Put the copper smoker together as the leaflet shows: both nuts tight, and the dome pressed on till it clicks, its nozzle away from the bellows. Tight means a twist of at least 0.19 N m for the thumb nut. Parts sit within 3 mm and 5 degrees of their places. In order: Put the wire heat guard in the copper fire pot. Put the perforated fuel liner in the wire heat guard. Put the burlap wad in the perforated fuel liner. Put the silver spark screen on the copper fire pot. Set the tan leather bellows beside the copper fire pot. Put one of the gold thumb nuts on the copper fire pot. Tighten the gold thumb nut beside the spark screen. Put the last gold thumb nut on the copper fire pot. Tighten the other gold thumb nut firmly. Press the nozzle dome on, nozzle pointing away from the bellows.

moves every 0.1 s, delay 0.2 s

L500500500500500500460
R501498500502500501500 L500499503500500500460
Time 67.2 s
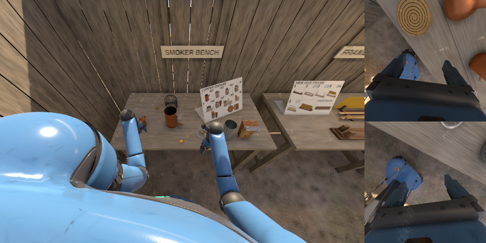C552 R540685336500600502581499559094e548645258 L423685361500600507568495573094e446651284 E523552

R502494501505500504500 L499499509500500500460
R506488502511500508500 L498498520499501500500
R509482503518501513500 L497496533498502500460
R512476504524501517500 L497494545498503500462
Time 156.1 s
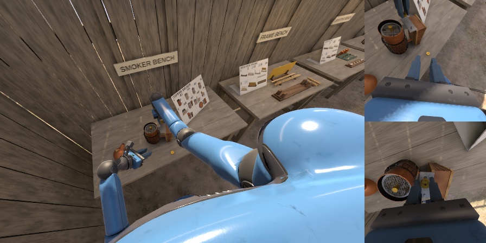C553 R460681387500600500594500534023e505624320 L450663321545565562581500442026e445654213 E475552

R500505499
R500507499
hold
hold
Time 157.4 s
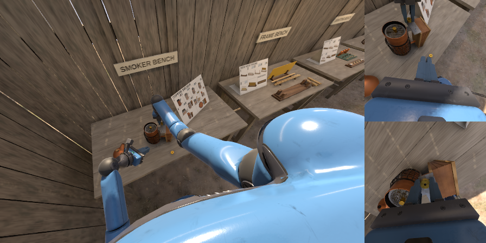C552 R460684387500600501596500470023e504624320 L446664331542563566584500446002e443654221 E475552

R500500500500554500500 L475511559506489497500
R500500500500554500500 L476511557506490498500
R501500499500554501500 L478510552506490498500
R501500499500554501500 L482508544505492498500
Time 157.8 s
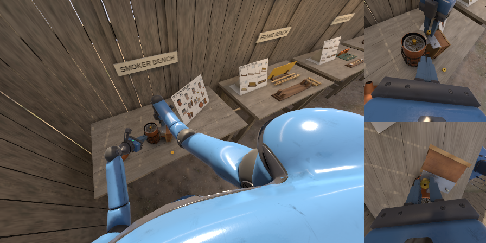C552 R460684387500600500543500410023e504624320 L436670355533556576591500459002e438652237 E475552

R500499499500554500500 L487505530504494498500
R500499500500554500500 L492502517502496499500
R500500500500553501500 L496501507501498500500
R500500500500553501500
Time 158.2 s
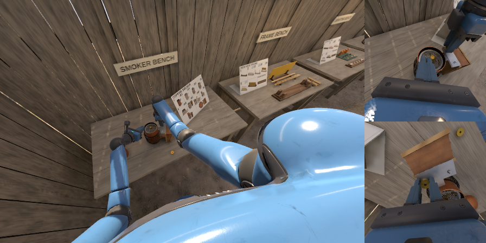C553 R460684386500600500463500407023e504624320 L429673372527550582595500469002e435649247 E475552

R500500500500554500500
R500500500500554500500
R500500500500554501500
R500500500500554501500
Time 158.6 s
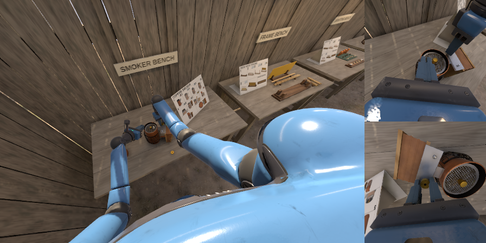C552 R460684387500600500407500463023e504624320 L429673373526550583595500470002e435648248 E475552

R500500500500554500500
R500500499500554500500
R500500500500554500500
R500500500500554500500
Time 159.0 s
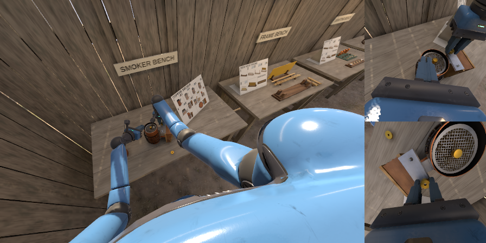C552 R460684387500600500410500543023e505624320 L429673373526550583595500470002e435648248 E475552

R500500500500554500500
R500500500500554500500
R500500500500554500500
R500500500500554500500
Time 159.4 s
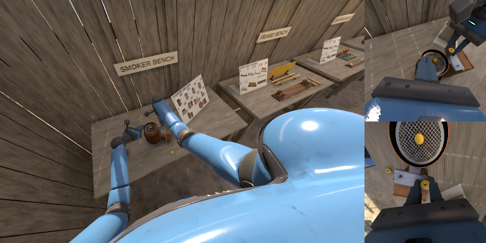C552 R460684387500600500471500596023e504624320 L429673373526550583595500470002e435648248 E475552

R500500500500554500500
R500500500500550500514
R500500500500531500510
R500500500500511500500
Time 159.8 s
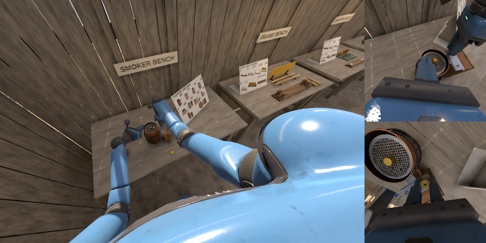C552 R460684387500600500550500587023e504624320 L429673373526550583595500470002e435648248 E475552

hold
hold
hold
R500499499500496500500 L500499500
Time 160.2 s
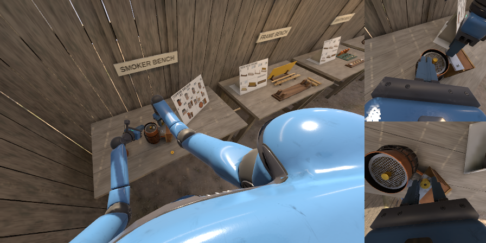C552 R460685387500600500565500576033e504624320 L429673373526550583595500470002e435648248 E475552

R500499499500477500500
R500500500500457500500
R500500500500448500500
R500499500500446500500
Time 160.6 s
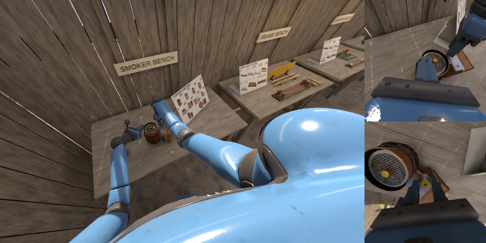C552 R460684387500600500545500590033e504624320 L429673373526550583595500470002e435648248 E475552

R500499500500446500500
R500500500500446500500
R500500499500446500500
R500499499500446500500
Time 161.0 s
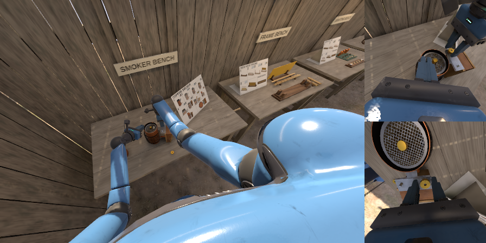C552 R460684387500600500465500594033e504624320 L429673373526550583595500470002e435648248 E475552

R500499500500446500500
R501500500500446500500
R501500500500447500500
R500500500500447500500
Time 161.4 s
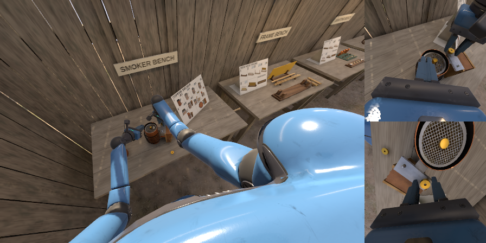C552 R460684387500600500404500528033e504624320 L429673373526550583595500470002e435648248 E475552

R500499500500446500500
R500499499500446500500
R500499499500446500500
R500500500500446500500
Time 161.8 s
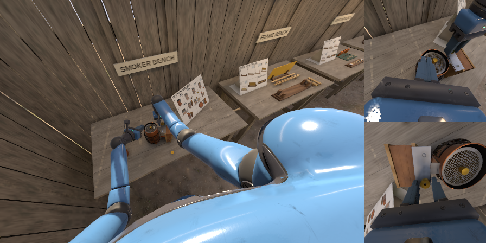C552 R460684387500600500409500458033e505624320 L429673373526550583595500470002e435648248 E475552

R500500500500446500500
R500499500500447500500
R500499500501447500500
R500500500501446500500
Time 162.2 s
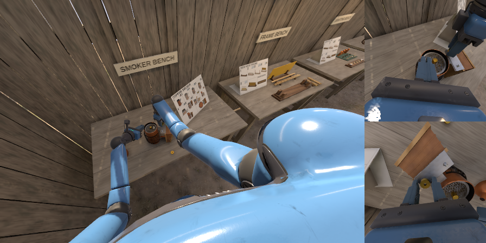C552 R460684387500600500469500405033e505624320 L429673373526550583595500470002e435648248 E475552

R500500499500446500500
R500499499500446500500
R500499500500446500500
R501500500500446500500
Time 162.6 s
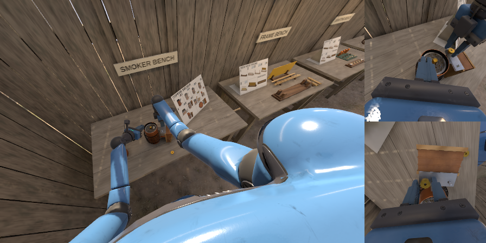C552 R460684387499600500548500413033e505624320 L429673373526550583595500470002e435648248 E475552

R500500500501446500500
R500500500501446500500
R500499500500446500500
R500499500500450500467
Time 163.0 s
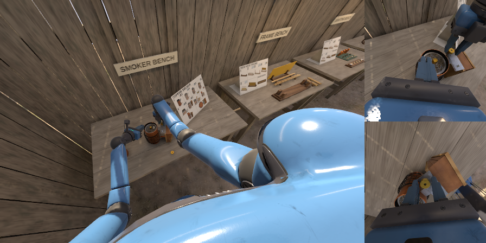C552 R460684387500600500597501476033e505624320 L429673373526550583595500470002e435648248 E475552

R500499500500470500500
R500500499500490500500
hold
hold
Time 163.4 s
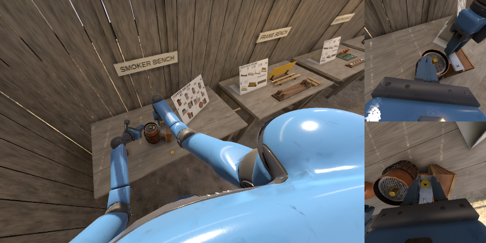C552 R460684387500600500594500533026e505624320 L429673373526550583595500470002e435648248 E475552

hold
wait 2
R500500500500523500500 L500504501
R500500500500545500500 L501509502
R500500500500553500500 L501511503
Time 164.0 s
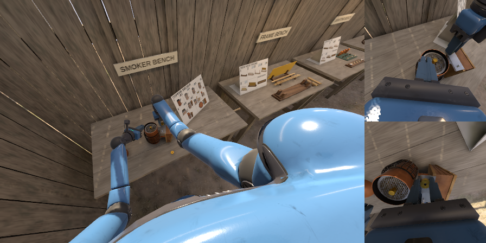C552 R460684387500600500596500529023e504624320 L429673373526550583595500470002e435648248 E475552

R500500499500554500500 L500510503
R500500499500554500500 L500508502
R500500500500554500500 L500506500
R500500500500554500500 L500504500
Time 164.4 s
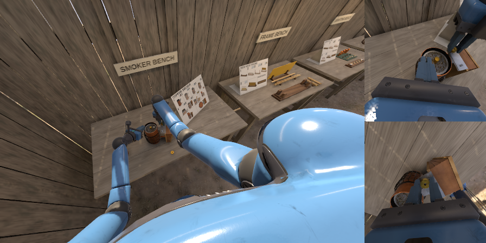C552 R460684387500600500587500451023e505624320 L429678374526550583595500470002e435648249 E475552

R500500500500554500500 L500503500
R500500500500554500500
R500500500500554500500 L501503499
R500500500500553500500
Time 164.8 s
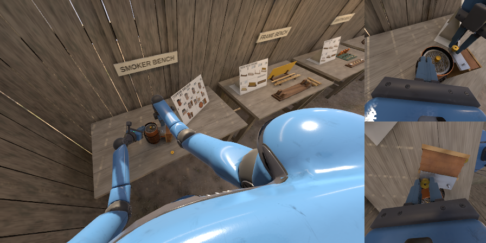C552 R460684387500600500523500403023e504624320 L429679375526550583595500470002e435648249 E475552

R500500500500553500500
R500500500500554500500
R500500500500554501500
R500500500500554501500
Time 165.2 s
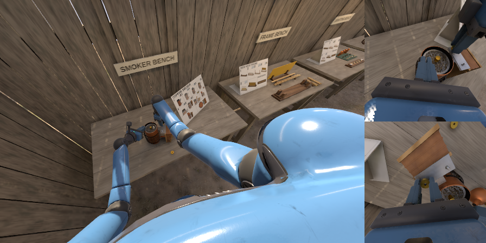C552 R460684387500600500445500416023e504624320 L429679375526550583595500470003e435648249 E475552

R500500500500554500500
R500500500500554500500
R500500500500554501500
R500500500500554501500
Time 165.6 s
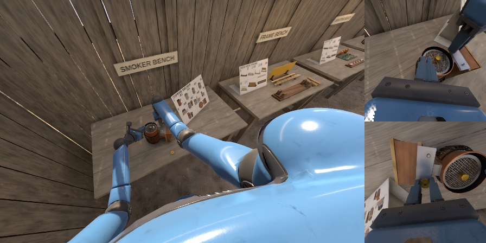C552 R460684387500600500401500483023e504624320 L429679375526550583595500470003e435648249 E475552

R500500500500554500500
R500500500500554500500
R500500500500554501500
R500500500500554501500
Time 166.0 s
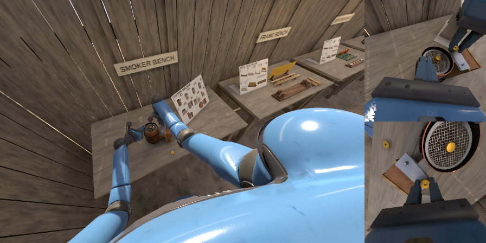C552 R460684387500600500421500561023e504624320 L429679375526550583595500470003e435648249 E475552

R500500500500554500500
R500500500500554500500
R500500500500554500500
R500500500500554500500
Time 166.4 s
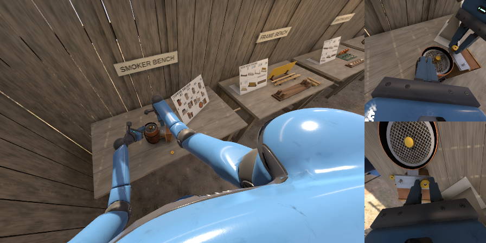C552 R460684387500600500491500600023e504624320 L429679375526550583595500470003e435648249 E475552

R500500500500550500514
R500500500500531500510
hold
hold
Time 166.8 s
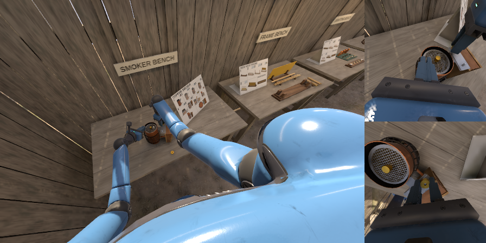C552 R460684387500600500562500579023e504624320 L429679375526550583595500470003e435648249 E475552

R500500500500500500500
hold
R500500500500496500500
R500500500500477500500
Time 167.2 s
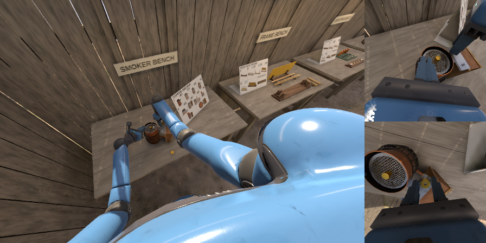C552 R460684387500600500565500576033e504624320 L429679375526550583595500470003e435648249 E475552

R500500500500457500500
R500500501500448500500
R500500501500446500500
R500500500500446500500
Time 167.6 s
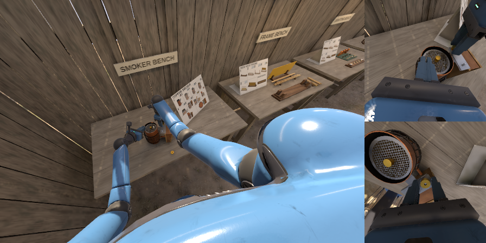C552 R460684387500600500516500599033e504624320 L429679375526550583595500470003e435648249 E475552

R500500500500446500500
R499500500500446500500
R499500500500447500500
R500500500500447500500
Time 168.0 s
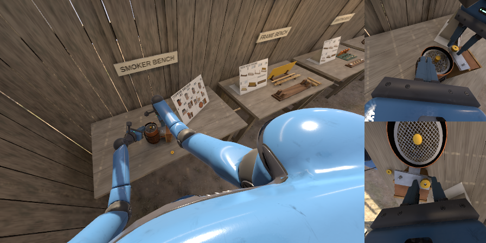C552 R460684387500600500438500578033e504624320 L429679375526550583595500470003e435648249 E475552

R500500500500446500500
R500501500500446500500
R500501500500446500500
R500500500500446500500
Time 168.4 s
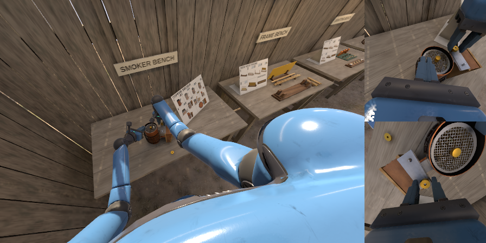C552 R460685387500600500400500508033e504624320 L429679375526550583595500470003e435648249 E475552

R500500500500446500500
R500500500500447500500
R500500501500447500500
R500500501500446499500
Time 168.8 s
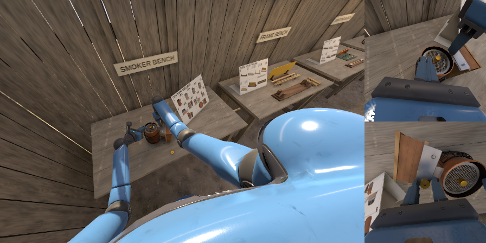C552 R460685387499600500426500433033e505624320 L429679375526550583595500470003e435648249 E475552

R500500500501446499500
R500500500500446500500
R500500500500446500500
R500500500500446500500 L500502500
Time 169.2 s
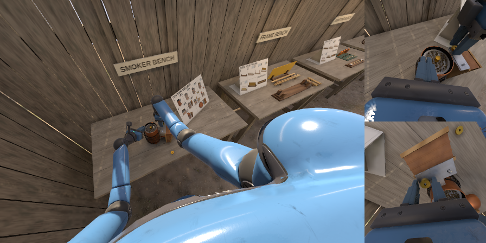C552 R460685387500600500499500400033e504624320 L429679375526550583595500470003e435648249 E475552

R500500500500446500500
R500500500500446500500
R500500500500447500500
R500500500500447500500
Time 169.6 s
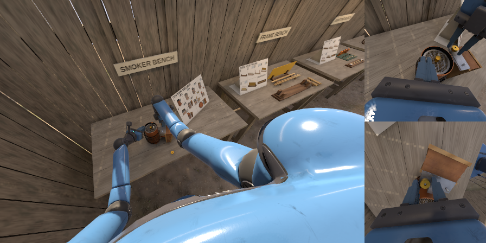C552 R460685387500600500580500439033e504624320 L429679375526550583595500470003e435648249 E475552

R500500500500446500500
R500500500500446500500
R500500500500450500500
R500500501501469500500
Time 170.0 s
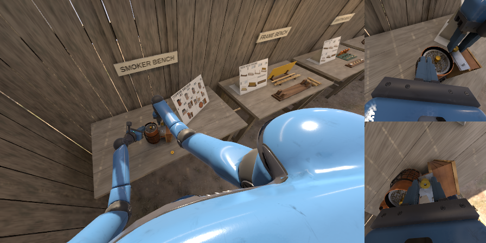C552 R460685387500600500600500507033e504624320 L429679375526550583595500470003e435648249 E475552

R500500501500489500500
hold
R500500500500500500467
hold
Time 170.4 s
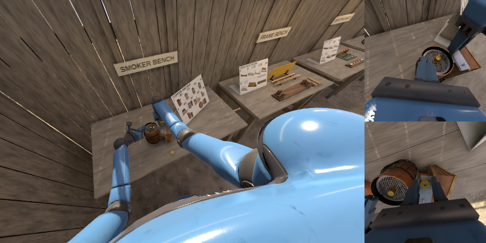C552 R460685387500600500594500534033e504624320 L429679375526550583595500470003e435648249 E475552

hold
hold
hold
hold
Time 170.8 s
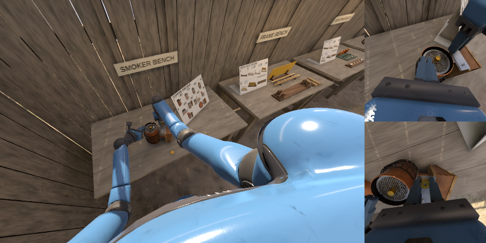C552 R460685387500600500594500534023e504624320 L429679375526550583595500470003e435648249 E475552

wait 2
R500500500500523500500
R500500500500546500500
R500500500500553500500
R500500500500554500500
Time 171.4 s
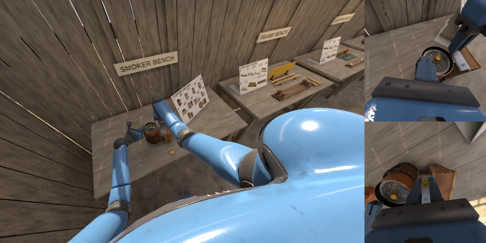C552 R460685387500600500600500500023e504624320 L429679375526550583595500470003e435648249 E475552

R500500500500554500500
R499500500500554500500
R499500500500554500500
R500500500500554500500
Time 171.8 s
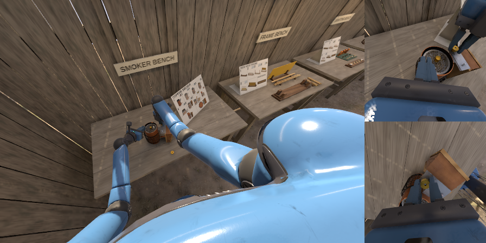C552 R460685387500600500568500427023e504624320 L429679375526550583595500470003e435648249 E475552

R500500500500554500500
R500500500500554500500
R499500500500554500500
R499500500500554500500
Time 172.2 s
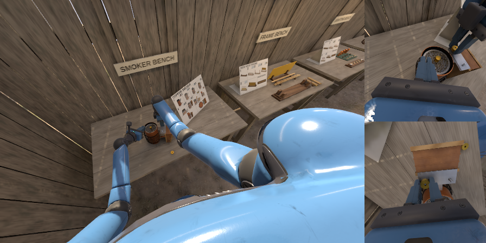C552 R460685387500600500493500400023e504624320 L429679375526550583595500470003e435648249 E475552

R499500500500553500500
R500500500500553500500
R500500500500554500500
R500500500500554500500
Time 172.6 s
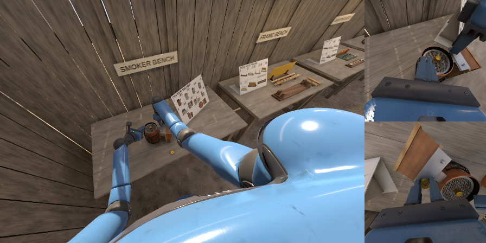C552 R460685387500600500422500437023e504624320 L429679375526550583595500470003e435648249 E475552

R500500500500554500500
R500500500500554500500
R500500500500554500500
R500500500500554500500
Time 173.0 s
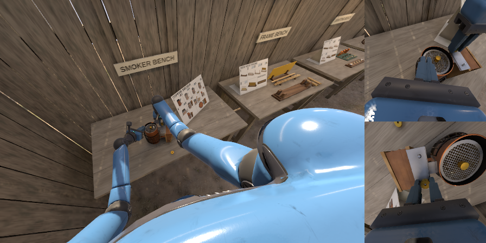C552 R460685387500600500401500514023e504624320 L429679375526550583595500470003e435648249 E475552

R500500500500554500500
R500500500500554500500
R500500500500554500500
R500500500500554500500
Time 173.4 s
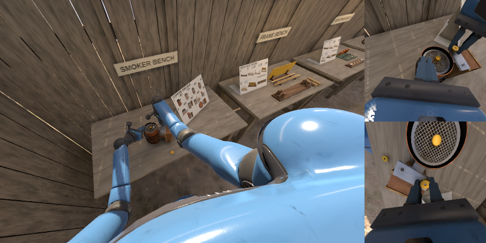C552 R460685387500600500452500588023e505624320 L429679375526550583595500470003e435648249 E475552

R500500500500554500500
R500500500500554500500
R500500500500554500500
R500500500500550500514
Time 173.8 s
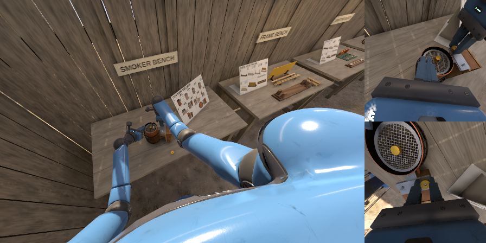C552 R460685387500600500522500598023e504624320 L429679375526550583595500470003e435648249 E475552

R500500500500531500510
hold
hold
R500500500500496500500
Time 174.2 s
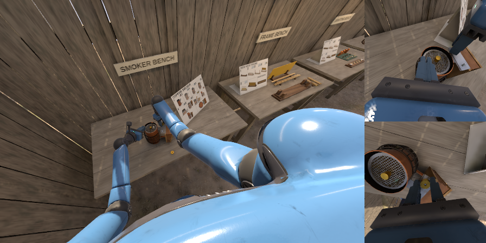C552 R460685387500600500565500576033e504624320 L429679375526550583595500470003e435648249 E475552

R500500500500477500500
R500500500500457500500
R500500500500448500500
R500500500500446500500
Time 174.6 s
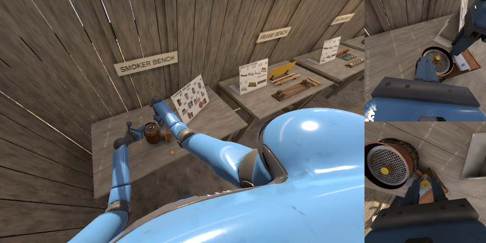C552 R460685387500600500535500594033e504624320 L429679375526550583595500470003e435648249 E475552

R500500500500446500500
R500500500500446500500
R499500501500446500500
R499500501500446500500
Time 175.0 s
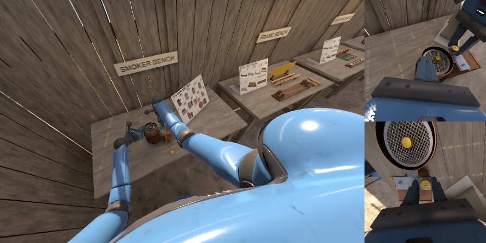C552 R460685387500600500455500590033e505624320 L429679375526550583595500470003e435648249 E475552

R500500500500446500500
R500500500500447500500
R500500500500447500500
R500500500500446500500
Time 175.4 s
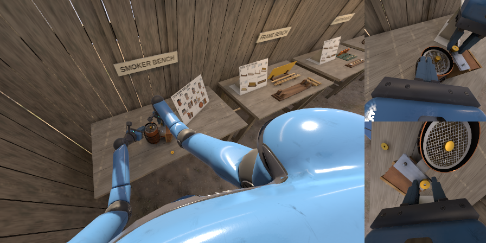C552 R460685387500600500404500528033e504624320 L429679375526550583595500470003e435648249 E475552

R500500500500446500500
R500500500500446500500
R500500500500446500500
R500500500501446499500
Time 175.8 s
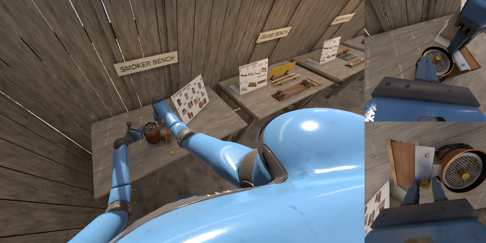C552 R460685387499600500414499449033e505624320 L429679375526550583595500470003e435648249 E475552

R500499500501446500500
R500500500500446500500
R500500500500447499500
R500500500500446500500
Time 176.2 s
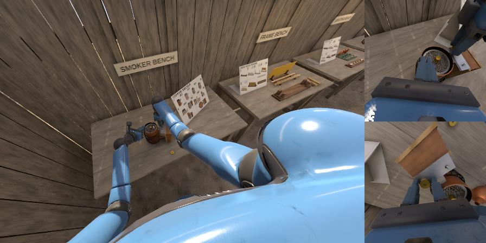C552 R460685387499600500479500402033e505624320 L429679375526550583595500470003e435648249 E475552

R500500500500446500500
R500500500500446500500
R500500500500446500500
R500500500500447500500
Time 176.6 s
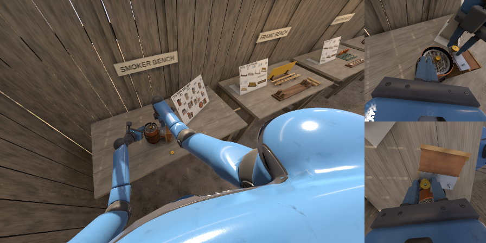C552 R460685387500600500558500418033e504624320 L429679375526550583595500470003e435648249 E475552

R500500500501447500500
R500500500501446500500
R500500500500446500500
R500500501500450500500
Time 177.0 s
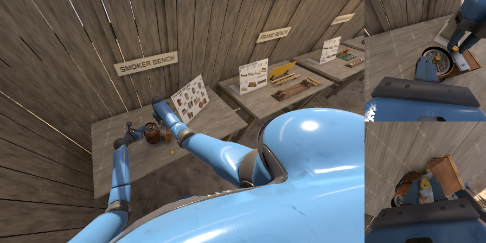C552 R460685387500600500599500486033e505625320 L429679375526550583595500470003e435648249 E475552

R500500501500469500500
R500500500500489500500
hold
R500500500500500500467
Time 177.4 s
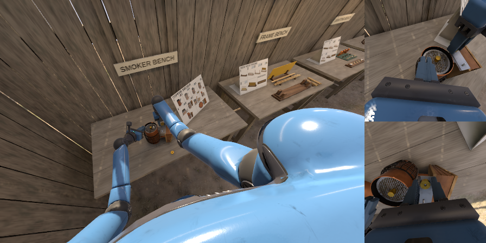C552 R460685387500600500594500534033e505624320 L429679375526550583595500470003e435648249 E475552

hold
hold
hold
hold
hold
